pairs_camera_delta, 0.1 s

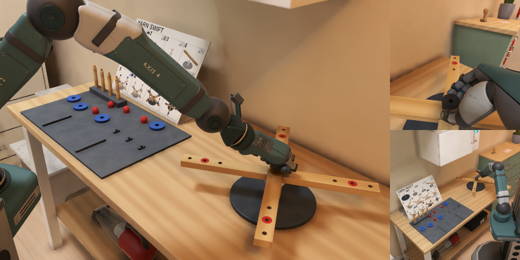R 199 81 953, 29 46 84, 86 26 -44, 25, tips 16 25 124, 24 66 126, 7 66 124. Base. Camera 655, 1 -87 -49

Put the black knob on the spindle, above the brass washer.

position x=-1 y=+0 z=+0 rotation rx=-0.1 ry=+0.0 rz=+0.0 grip=+2 thumb thumb_x=+0 thumb_y=-2 thumb_z=+0 index index_x=+0 index_y=+2 index_z=+0 middle middle_x=+0 middle_y=+2 middle_z=+0 | base forward=+0 left=+0 turn_left=+0.0
